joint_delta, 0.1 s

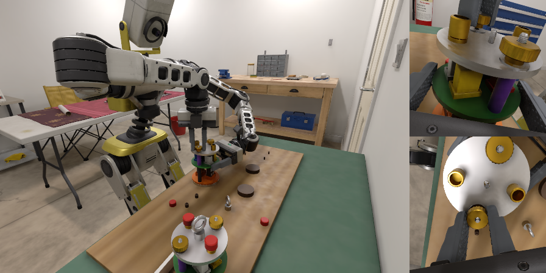R joints 105 33 -103 120 -82 79 -34, 346 -86 153, 0 0 -100, 87 50 0, 24. L joints 58 32 -91 86 -19 54 -111, 346 -47 86, -38 -92 -8, -92 38 0, 94. Torso joints 376. Base. Camera 704 -578 424, -52 77 -36, 83 55 -2

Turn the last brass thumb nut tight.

R509495490499505491784477 L500500499501499498500490 B500500500
